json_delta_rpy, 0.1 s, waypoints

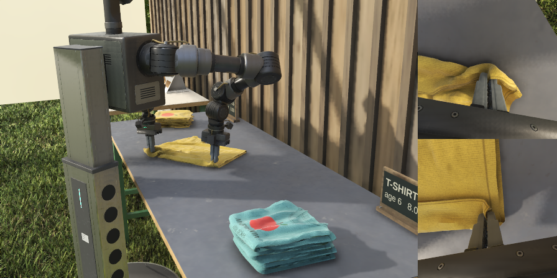R 325 -241 34, -5 6 -100, 22 -97 -8, 4. L 252 77 35, -2 -8 -100, -13 99 -7, 3. Base. Camera -1005 -1460 673, 70 65 -29, 68 -74 -3

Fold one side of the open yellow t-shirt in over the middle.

{"right": {"position": {"x": 6.3, "y": 1.2, "z": -7.6}, "rotation": {"roll": 0.1, "pitch": 0.1, "yaw": 0.1}, "grip": 0.02}, "left": {"position": {"x": 7.4, "y": 1.5, "z": -7.9}, "rotation": {"roll": -0.1, "pitch": -0.2, "yaw": -0.5}, "grip": 0.02}}
